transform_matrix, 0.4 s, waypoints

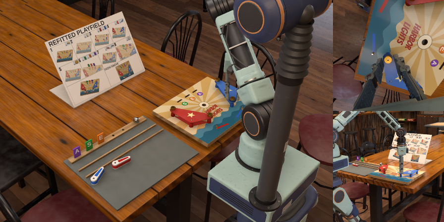R 388 -361 88, 0 0 -100, 81 58 0, 30. Base. Camera -446 907 1154, 55 -57 -61, -72 -69 0
matrix: -0.580 0.815 -0.004 0.388 0.815 0.580 -0.001 -0.361 0.001 -0.004 -1.000 0.088; gripper: 0.030
base: 0.000 0.000 0.000

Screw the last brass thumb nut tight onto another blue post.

matrix: -1.000 0.019 -0.001 0.388 0.019 1.000 0.001 -0.358 0.002 0.001 -1.000 0.088
